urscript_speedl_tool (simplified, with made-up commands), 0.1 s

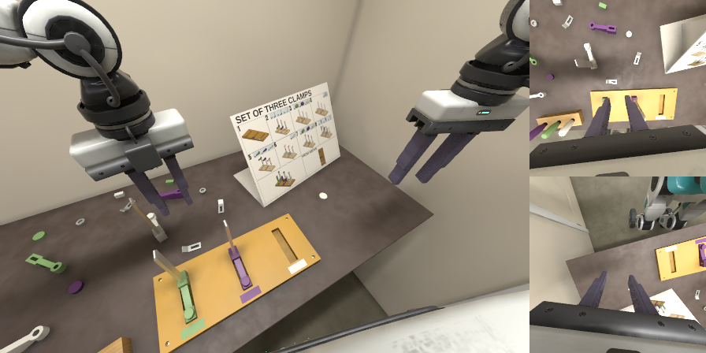R 301 271 264, 0 100 1, -100 0 -7, 50. L -174 290 212, 1 100 0, 83 -1 56, 34. Base. Camera 1339, 0 72 70, 100 0 0

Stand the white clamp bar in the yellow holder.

right: speedl(in_tool([0.000, 0.000, 0.000, 0.00, 0.00, 0.00]), a=5)
right: rq_move(156)
left: speedl(in_tool([0.208, -0.171, -0.006, -0.04, 0.04, -0.29]), a=5)
left: rq_move(187)
set_base([0.000, 0.000, 0.00])
